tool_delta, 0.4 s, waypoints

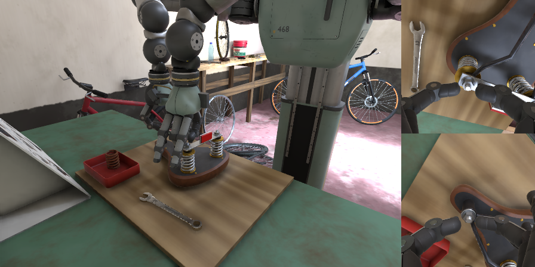R -118 276 665, 0 100 0, 100 0 4, 16, tips 0 -18 129, 23 81 144, 0 16 131, -23 81 144. L -32 248 504, 0 100 1, 44 -1 90, 17, tips 0 18 129, 23 -91 138, 0 -17 130, -23 -95 136. Base. Camera 368, 0 40 92, 100 0 0

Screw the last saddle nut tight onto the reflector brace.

R504497428501500501510t500495500i500519487m500505500r500521486 L494500444500501474510t500507500i500488492m500494500r500493494 B500500500
